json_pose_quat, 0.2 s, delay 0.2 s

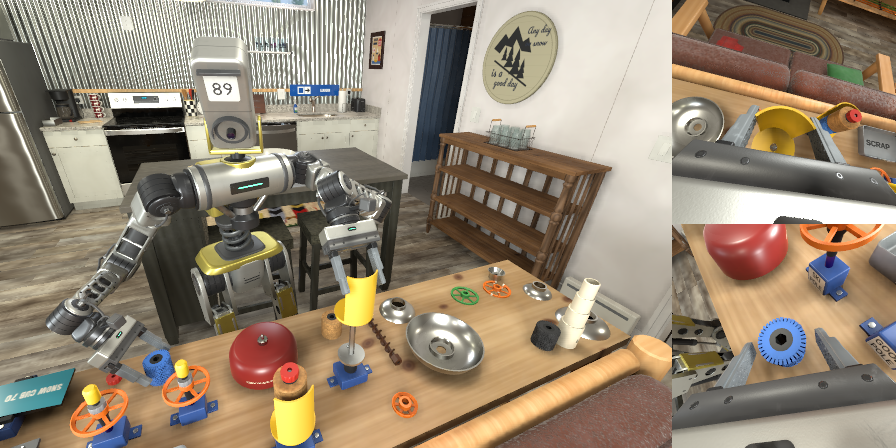R 269 -348 45, 42 57 -71, 80 -60 0, 83. L 580 16 306, 68 -17 -71, -24 -97 0, 68. Base. Camera 933 -339 685, -70 56 -45, 62 79 2
{"right": {"position": [0.269, -0.348, 0.045], "rotation": [0.171, -0.826, -0.413, -0.342], "gripper": 0.083}, "left": {"position": [0.580, 0.016, 0.306], "rotation": [0.048, 0.917, -0.114, 0.379], "gripper": 0.068}, "base": [0.000, 0.000, 0.000]}

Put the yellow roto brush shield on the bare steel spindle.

{"right": {"position": [0.269, -0.348, 0.046]}, "left": {"position": [0.580, 0.016, 0.264], "gripper": 0.058}}
